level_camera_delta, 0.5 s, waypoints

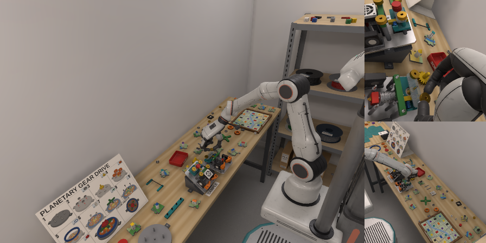R 107 930 1107, -1 100 0, -97 -1 -23, 6, tips 25 47 155, 25 85 156, 9 64 89, -14 61 80, -31 59 72. Base. Camera 1004, -4 54 84, 100 8 0

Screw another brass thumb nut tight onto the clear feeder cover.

R501505501500500500494t500505498i501495498m500500500r500500500l501500500 B500500500
